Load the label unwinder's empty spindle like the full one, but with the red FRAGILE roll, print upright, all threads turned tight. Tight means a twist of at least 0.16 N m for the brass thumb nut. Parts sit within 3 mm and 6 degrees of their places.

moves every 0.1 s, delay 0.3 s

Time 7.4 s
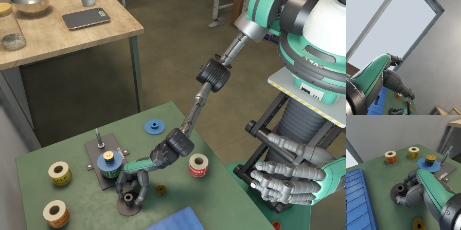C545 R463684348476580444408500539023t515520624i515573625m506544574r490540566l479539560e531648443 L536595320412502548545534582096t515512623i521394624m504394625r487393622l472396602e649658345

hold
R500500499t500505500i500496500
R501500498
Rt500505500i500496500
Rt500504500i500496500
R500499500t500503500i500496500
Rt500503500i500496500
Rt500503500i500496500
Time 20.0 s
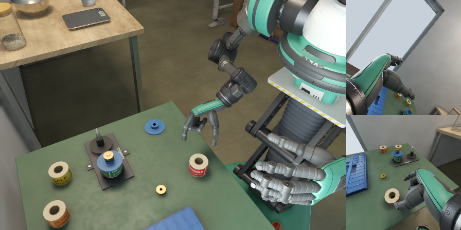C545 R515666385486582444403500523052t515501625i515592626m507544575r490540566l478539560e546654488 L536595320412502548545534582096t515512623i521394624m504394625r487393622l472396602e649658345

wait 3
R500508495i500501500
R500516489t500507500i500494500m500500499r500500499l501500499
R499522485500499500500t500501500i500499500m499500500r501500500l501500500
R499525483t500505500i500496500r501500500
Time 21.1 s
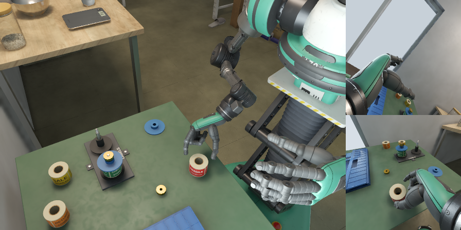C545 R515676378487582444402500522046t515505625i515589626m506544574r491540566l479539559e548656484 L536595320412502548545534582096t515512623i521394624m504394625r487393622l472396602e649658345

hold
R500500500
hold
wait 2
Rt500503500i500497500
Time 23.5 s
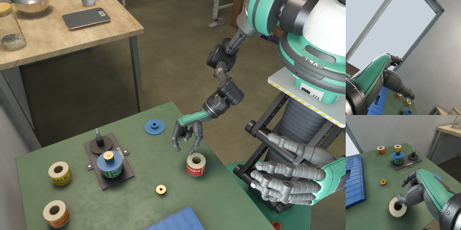C545 R501669380482582445405500531007t516531622i517561623m506544572r490540564l479539557e543655480 L536595320412502548545534582096t515512623i521394624m504394625r487393622l472396602e649658345

R451482512500510501500t500507500i500494500e483492490
R451483512500510501500t500507500i501493500e483491489
R451483512500509500500i501493500e482490488
R451483512500509500500t500505500i501493500e482489487
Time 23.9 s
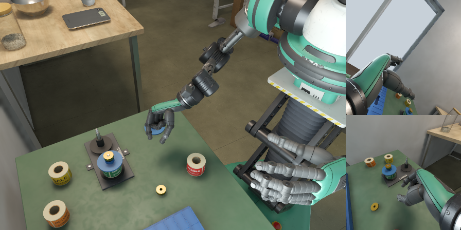C545 R479661386475582448410501544013t515527625i515565626m506544574r490540566l479539560e536652477 L536595320412502548545534582096t515512623i521394624m504394625r487393622l472396602e649658345

R451483512501509500500t500505500i501494500
R451483512501509500500t500505500i501493500
R453487512500509501500t499505500
R461501510500508501500t500505500i500497499
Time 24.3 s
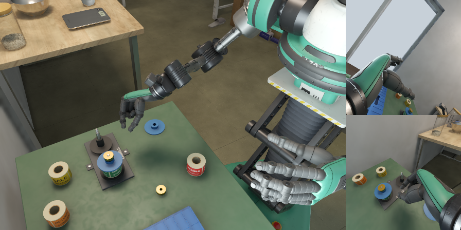C545 R457654392468582452417501556002t515534625i516557626m506544575r490540566l479539560e528648472 L536595320412502548545534582096t515512623i521394624m504394625r487393622l472396602e649658345

R472515507500506501500t500504499i500497499
R486525503t500506498i500496499m500500498r500500498l500500499
R496529501t500504499i500499500r500500499e505504504
R501526500t500506498i500497499
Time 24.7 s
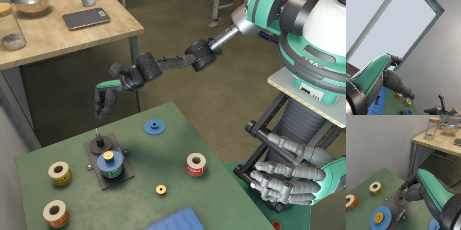C545 R437650398463582457425500566000t515538625i517551625m506544575r490540566l479539560e522643466 L536595320412502548545534582096t515512623i521394624m504394625r487393622l472396602e649658345

R501519500t501507498i501495498m500500498r500501498l501500498
R501511500m500500497l501500497
R500504500t500504499i500498499r500501498
Rt501510497i502491497
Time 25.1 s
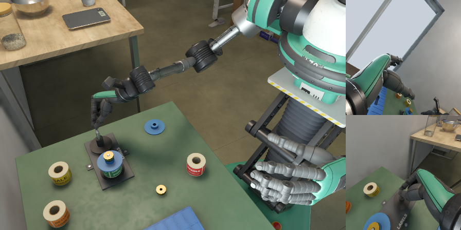C545 R434661399461582458426500568000t515539625i517551625m506544573r490540565l478539559e523644466 L536595320412502548545534582096t515512623i521394624m504394625r487393622l472396602e649658345

hold
hold
R500502500r500500499
Ri500492497
hold
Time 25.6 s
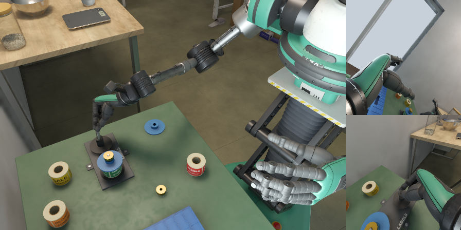C545 R434663399461582458426500568000t515538625i518548625m506544570r490541562l479539556e524645466 L536595320412502548545534582096t515512623i521394624m504394625r487393622l472396602e649658345

hold
R504494500t500507498i500497499
R511486500500498499500t500489501i499515503m500500502r500500502l500500502
R524485497500495500500t500472501i497533502m500500504
R537490496500493500500t500465500i497541500
R546497494500492500500t500472498i499530498r500500502l500500502e513508519
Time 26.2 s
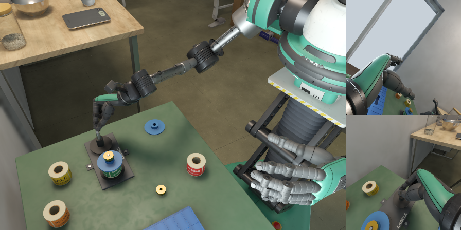C545 R435662398461582458426500567000t515538625i517549625m506544570r490541562l479539556e524645466 L536595320412502548545534582096t515512623i521394624m504394625r487393622l472396602e649658345

R550502494500491500500i500516498e515508521
R552505494500490500500l500500502e516508520
R552505493500490499500r500499501e517508518
R551506493500490499500e516507516
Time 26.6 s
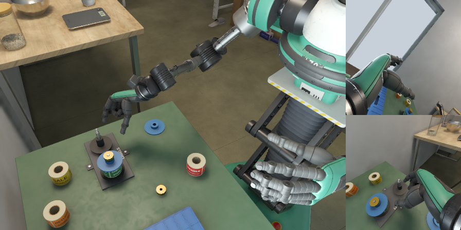C545 R451659396466582454420500559047t515505625i514589626m506544574r490541565l479539558e528647472 L536595320412502548545534582096t515512623i521394624m504394625r487393622l472396602e649658345

R551506493500490500500e516505515
R552506493500490500500e515505514
R551505493500490500500e514504512
R551506493500490499500e514504511
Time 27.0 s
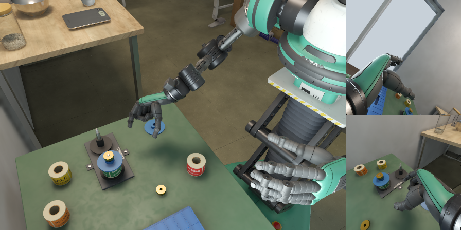C545 R474661392473582449412500547052t515501624i515592626m506544574r490540566l479539560e535651480 L536595320412502548545534582096t515512623i521394624m504394625r487393622l472396602e649658345

R550506493500491499500e514503509
R546506493500491500500e512503507
R540504494500492500500e510503506
R530503496500494499500
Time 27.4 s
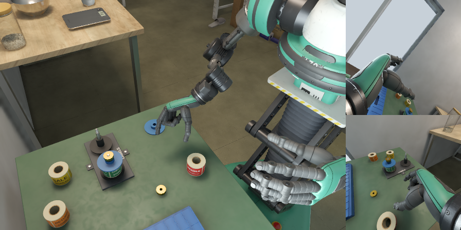C545 R496664389481582446406500534052t515501624i515592626m506544574r490540566l479539560e541653486 L536595320412502548545534582096t515512623i521394624m504394625r487393622l472396602e649658345

R520502497499496499500
R511502498
R504501499500499500500
R501500500
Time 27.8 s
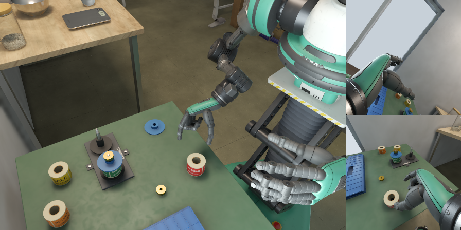C545 R512666386486582445403500524052t515501624i515592626m506544574r490540566l479539560e546654488 L536595320412502548545534582096t515512623i521394624m504394625r487393622l472396602e649658345

hold
hold
hold
hold
R500508495t500502500
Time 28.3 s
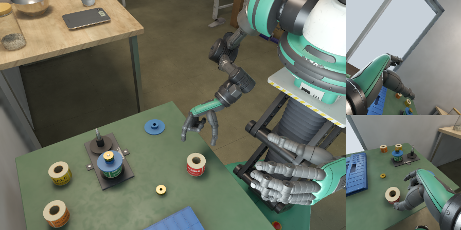C545 R514666386487582444403500522052t515501624i515592626m506544574r490540566l479539560e547654488 L536595320412502548545534582096t515512623i521394624m504394625r487393622l472396602e649658345

R500516489t501508501i501496501l500500499
R499523484t500502500i500501499l501500500
R498525482t500505500i500499500
R499522485t500511500i500491500m500500498r500501498l500500498
R499515490t500499500i500501500m500500501r499500500l499500500e499502493
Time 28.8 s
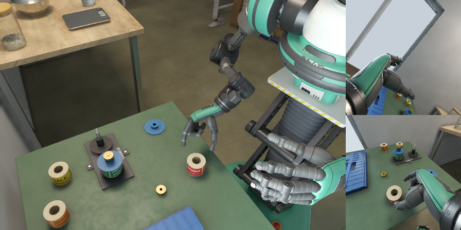C545 R514671383487582444403500522047t515505625i515590626m506544574r491540566l479539559e548655487 L536595320412502548545534582096t515512623i521394624m504394625r487393622l472396602e649658345

R499508495t500495500i500501499
R499503498r500500501l500500501
hold
hold
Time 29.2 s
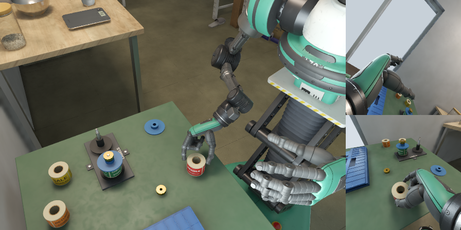C545 R513679377487582444403500522039t515511625i515586626m506544573r490540565l479539558e549657482 L536595320412502548545534582096t515512623i521394624m504394625r487393622l472396602e649658345

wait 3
Rt500505500i500494500
R501500500
Ri500494500
Rt500504500i500494500
Rt500504500i500494500
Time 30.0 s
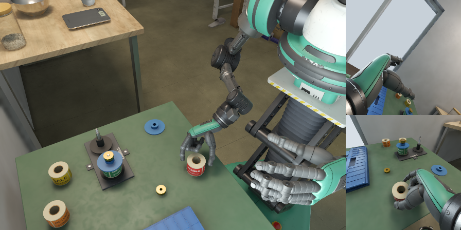C545 R513680377487582444403500522047t515504624i515589625m506544575r490540566l478539559e549657482 L536595320412502548545534582096t515512623i521394624m504394625r487393622l472396602e649658345

Rt500504500i500494500
Rt500504500i500495500
Rm500500499
Rt501513499i502487499m500500497r500500498l501500498
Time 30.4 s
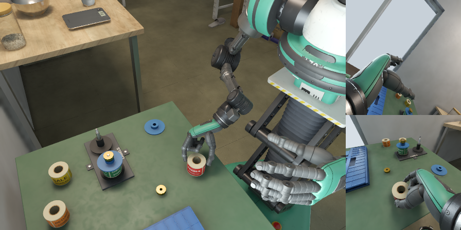C545 R513680377487582444403500522038t515510624i515581625m506544575r490540566l478539559e549657482 L536595320412502548545534582096t515512623i521394624m504394625r487393622l472396602e649658345

Rt501522497i502479496r500500497
Rt502523497i503477496m500500497l501500497
R500499500t502525496i503476495m500500497r500500497
R500494500i503476495m500500497r500500497l501500498
R500489500m500500497r500500497l500500498
R500484500m500500497r500500497l500500498
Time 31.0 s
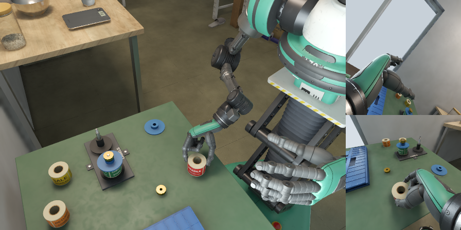C545 R513680377487582444403500522034t515512624i515578625m506544572r490540563l479539557e549657482 L536595320412502548545534582096t515512623i521394624m504394625r487393622l472396602e649658345

R500481500
R501484500m500500497r500501497l500501498
R500491501
R500496500m500500497l500501498
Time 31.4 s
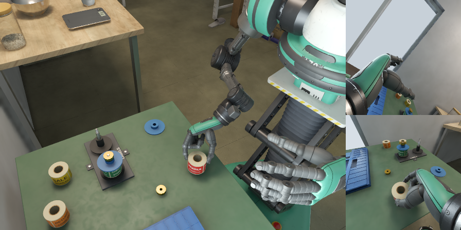C545 R513676377487582444403500522034t515512624i516578625m506544568r491540560l479539555e548657481 L536595320412502548545534582096t515512623i521394624m504394625r487393622l472396602e649658345

R500498500
Rm500501498r499501499l500501499
hold
hold
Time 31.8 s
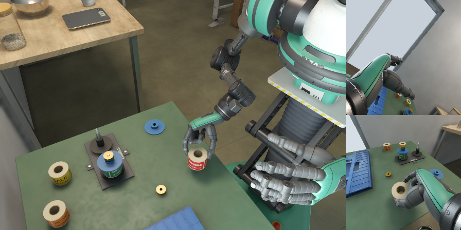C545 R513671377487582444403500522034t515512624i516578625m506544565r491541557l479540552e548658480 L536595320412502548545534582096t515512623i521394624m504394625r487393622l472396602e649658345

R491497503500501500500t503525496r500502499l500501499
R481494505500503500500
R471491508500506500500e489495499
R463489510500507500500
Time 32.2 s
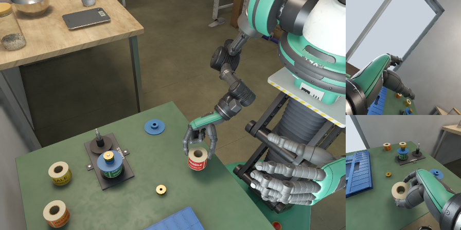C545 R513671377487582444403500522035t515512624i516578625m506545563r490542557l478541552e548658480 L536595320412502548545534582096t515512623i521394624m504394625r487393622l472396602e649658345

R457486511500508500500
R454485512500509500500
R453485512500509501500
R453485512500509501500e483492493
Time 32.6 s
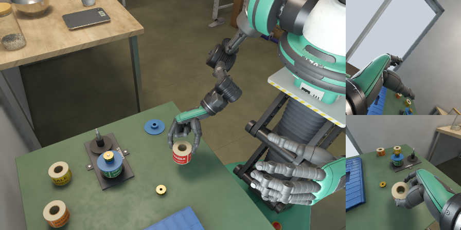C545 R499667381483582445405500531035t516512624i516578625m506545563r490543556l478542551e544656480 L536595320412502548545534582096t515512623i521394624m504394625r487393622l472396602e649658345

R453485512500509500500e481491492
R453485512500509500500
R453485512500509500500
R453484512500509501500
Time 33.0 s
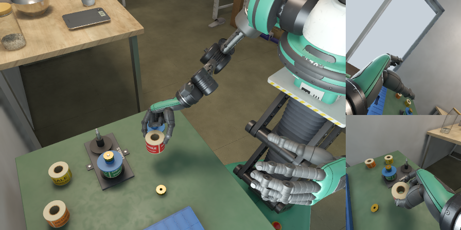C545 R478660386475582448410500544035t516512624i516578625m506545563r490543556l478542551e538653477 L536595320412502548545534582096t515512623i521394624m504394625r487393622l472396602e649658345

R453485511500509501500
R453485511501509500500e481487486
R452486512500509500500e480485486
R454490512500509501500e483486487
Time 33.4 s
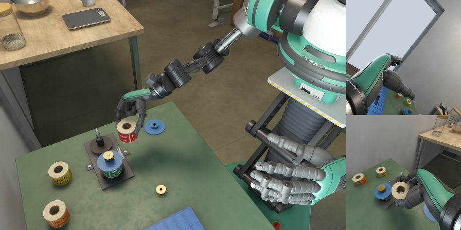C545 R458654392468582452417500555035t516512624i516578625m506545563r490543556l478542551e531650472 L536595320412502548545534582096t515512623i521394624m504394625r487393622l472396602e649658345

R465505509500507501500e491492491
R478519505500505500500e498498495
R490527503
R498527501
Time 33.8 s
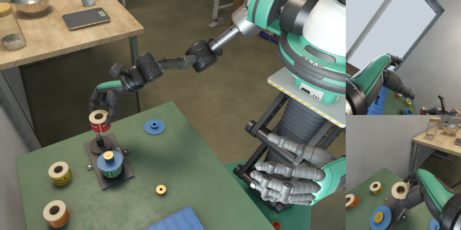C545 R437649398462582457425500566035t516512624i516578625m506545563r490543556l478542551e522644466 L536595320412502548545534582096t515512623i521394624m504394625r487393622l472396602e649658345

R501523500
R501518500
R501510500
R501504500
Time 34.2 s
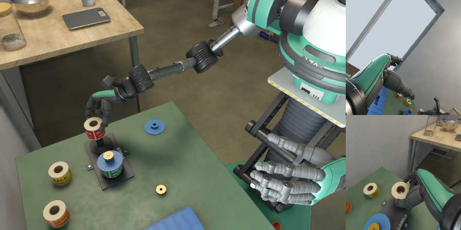C545 R433661399461582458426500568035t516512624i516578625m506545563r490543556l478542551e523644465 L536595320412502548545534582096t515512623i521394624m504394625r487393622l472396602e649658345

hold
hold
hold
hold
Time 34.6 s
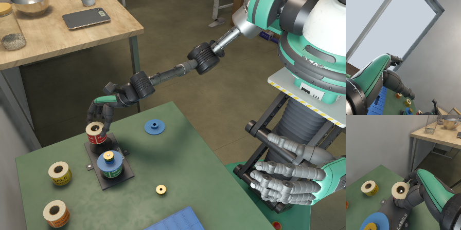C545 R433664399461582458426500568035t516512624i516578625m506545563r490543556l478542551e525646466 L536595320412502548545534582096t515512623i521394624m504394625r487393622l472396602e649658345

hold
R501501500
R502502501
R502504501
R501504501
R500505500
R500505500
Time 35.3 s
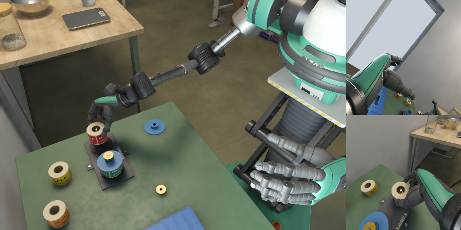C545 R434665399461582458426500568035t516512624i516578625m506545563r490543556l478542551e525646466 L536595320412502548545534582096t515512623i521394624m504394625r487393622l472396602e649658345

R500505500
R500505500
R500505500
R501505500
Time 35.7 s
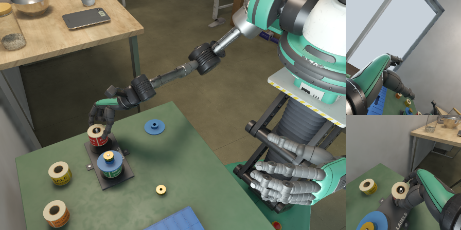C545 R434668399461582458426500568035t516512624i516578625m506545563r490543556l478542551e526647466 L536595320412502548545534582096t515512623i521394624m504394625r487393622l472396602e649658345

R501504500
R500504500
R500505500
R500506500
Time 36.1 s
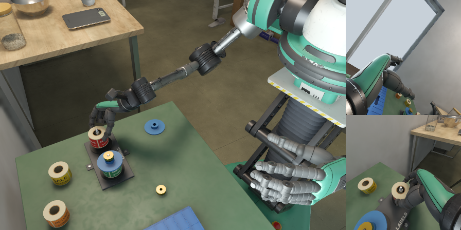C545 R434670399461582458426500568035t516512624i516578625m506545563r490543556l478542551e526647466 L536595320412502548545534582096t515512623i521394624m504394625r487393622l472396602e649658345

R500505500
R501504500
R501504500
R500505500
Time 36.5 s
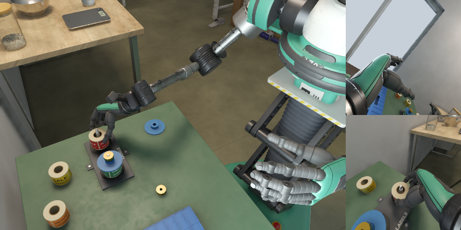C545 R434673399461582458426500568035t516512624i516578625m506545563r490543556l478542551e527648466 L536595320412502548545534582096t515512623i521394624m504394625r487393622l472396602e649658345

R500505500
R500499500
R500499500
hold
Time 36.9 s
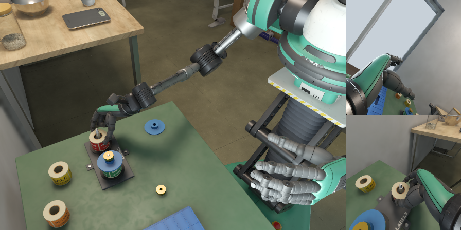C545 R434674399461582458426500568035t517512624i516578625m506545563r490543556l478542551e527648466 L536595320412502548545534582096t515512623i521394624m504394625r487393622l472396602e649658345

hold
hold
hold
Rt501521497i501480496
Rt500509499i500491499
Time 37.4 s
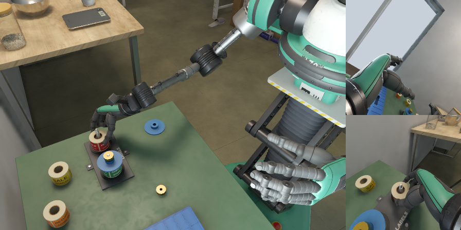C545 R434674399461582458426500568035t517512624i516578625m506545563r490543556l478542551e527648466 L536595320412502548545534582096t515512623i521394624m504394625r487393622l472396602e649658345

Rt500499500i500501500
R500500500500501500500t500499500i501501500
Rt500499500i501502500
Rt500498500i500502500
Rt500496500i500505500m500500501
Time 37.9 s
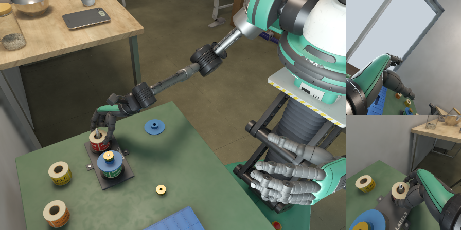C545 R434674399461582458426500568036t517511624i515579625m506545563r490543556l478542551e527648466 L536595320412502548545534582096t515512623i521394624m504394625r487393622l472396602e649658345

Rt499492500i499510500m500499505r500499502l500499501
Rt499495500m500498507r500498506l501498505
Rm500498508r500498504l501498507
Rt499500500i500501500m500500506r500498507l501498505
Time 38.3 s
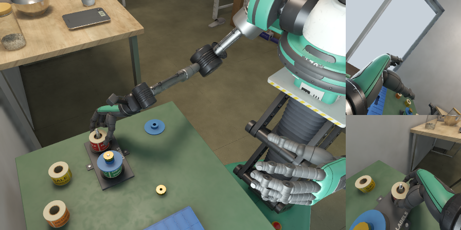C545 R434674399461582458427500568040t517508624i516582625m506545563r490543556l478542551e527648465 L536595320412502548545534582096t515512623i521394624m504394625r487393622l472396602e649658345

Rm500500504l500500503
Rr500500504l500500502
Rm500500501r500500502l500500502
R501499501
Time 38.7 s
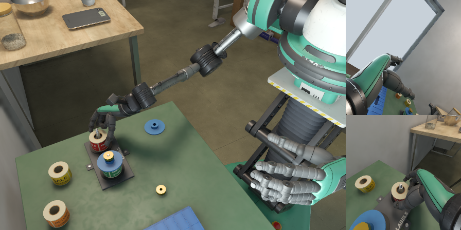C545 R434674399461582458427500568049t515503624i515590625m506543572r490541561l479540557e527648465 L536595320412502548545534582096t515512623i521394624m504394625r487393622l472396602e649658345

R504493504
R508486507m500500501
R518484513
R529486520
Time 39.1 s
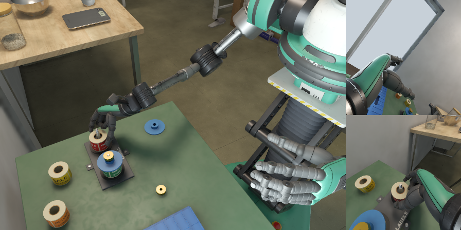C545 R434674399461582458427500568049t515503625i515590625m506543574r490540566l478539559e527648466 L536595320412502548545534582096t515512623i521394624m504394625r487393622l472396602e649658345

R537491525e517505535
R542497527e520504538
R544502528501500499500
R545505528
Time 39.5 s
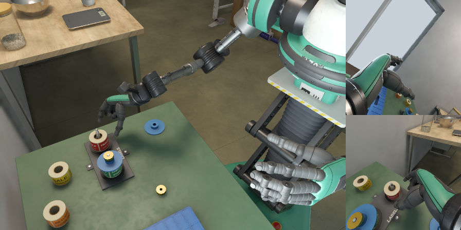C545 R441668404461582458427500568048t515503625i515590625m506543574r490540566l479539559e531650473 L536595320412502548545534582096t515512623i521394624m504394625r487393622l472396602e649658345

R545505527
R545505527e529495536
R542505525e526491534
R537505523501501499500e525490529
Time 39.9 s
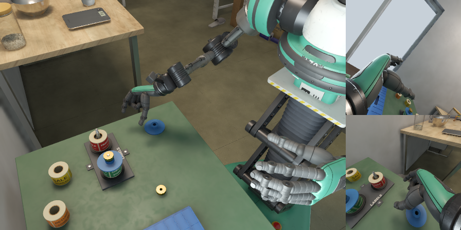C545 R463669417461582458427500568048t515503625i515590625m506543575r490540566l479539559e541651489 L536595320412502548545534582096t515512623i521394624m504394625r487393622l472396602e649658345

R529504517e521492521
R520503512e515493515
R511502506
R504501503
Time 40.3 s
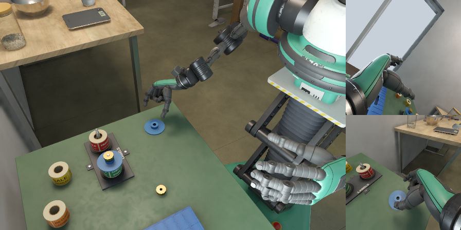C545 R480671426462583459427500568048t515503625i515590625m506543575r490540566l479539559e553648503 L536595320412502548545534582096t515512623i521394624m504394625r487393622l472396602e649658345

R501500501
hold
hold
hold
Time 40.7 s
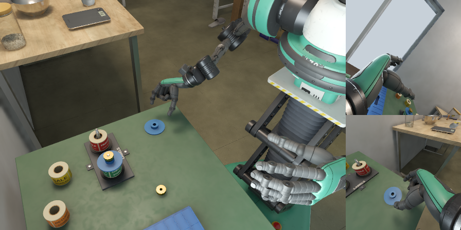C545 R484671429462583459427500568048t515503625i515590625m506543575r490540566l479539559e558646507 L536595320412502548545534582096t515512623i521394624m504394625r487393622l472396602e649658345

hold
R497507495t500504500i500496500
R493515491t500509500i500490500
R490521487t500511500i500488500
R489524486t500511500i500489500
R490521488t500503500i500495500
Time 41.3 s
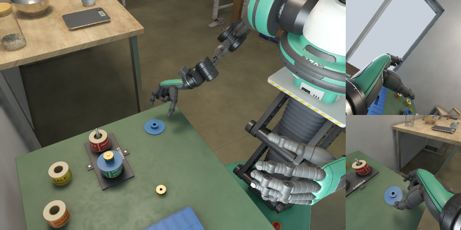C545 R484673427462583459427500568046t515505625i515588625m506543575r490540566l479539559e558647506 L536595320412502548545534582096t515512623i521394624m504394625r487393622l472396602e649658345

R493515492t500502500i500497500
R497508496t500502500
R499503499t500503500
Rt500504499i500495499m500500499e497498502
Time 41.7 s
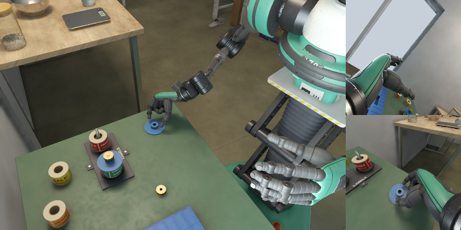C545 R479683422462583459427500568030t515515625i515576625m506543575r490540566l479539559e556651500 L536595320412502548545534582096t515512623i521394624m504394625r487393622l472396602e649658345

Rt500502500i499500500m500501500
Ri500501500
hold
hold
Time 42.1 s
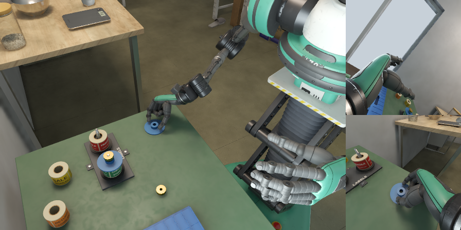C545 R478684422462583459427500568025t515519624i515573625m506543574r490540566l479539559e555651499 L536595320412502548545534582096t515512623i521394624m504394625r487393622l472396602e649658345

R500500500
R500501499m500499500
R500502499
R500503499
R500504500
R500504500
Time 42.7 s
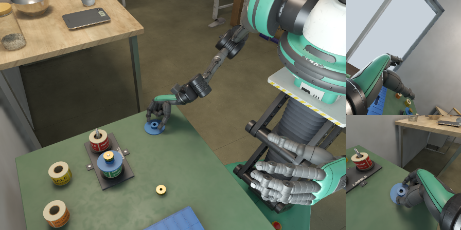C545 R478684422462583459427500568026t515519625i515575625m506544575r490540566l479539559e555651499 L536595320412502548545534582096t515512623i521394624m504394625r487393622l472396602e649658345

R501504501
R500499500
R500499500
hold
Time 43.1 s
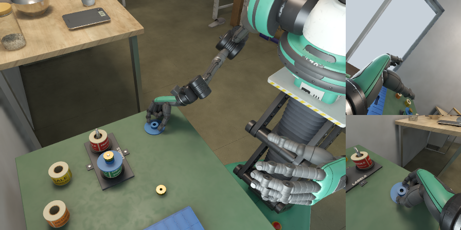C545 R478685421462583459427500568025t515519625i515575625m506543574r490540566l479539559e555651499 L536595320412502548545534582096t515512623i521394624m504394625r487393622l472396602e649658345

hold
hold
hold
Rt500505500i500495500
